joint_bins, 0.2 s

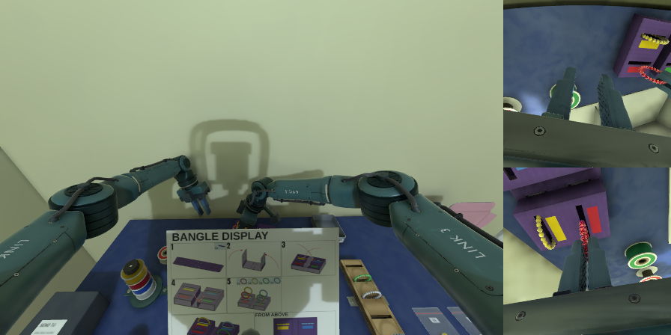R joints 86 8 -113 62 -70 48 -31, 550 37 86, 6 37 -93, -98 21 2, 5. L joints 81 17 -101 31 118 -81 -4, 603 185 113, -16 -33 -93, -20 -91 36, 26. Torso joints 432. Base. Camera 119 0 603, 86 0 -51, 0 -100 0

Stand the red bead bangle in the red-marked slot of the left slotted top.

126 127 128 126 127 127 127 0 128 128 128 128 128 128 128 60 128 128 128 128
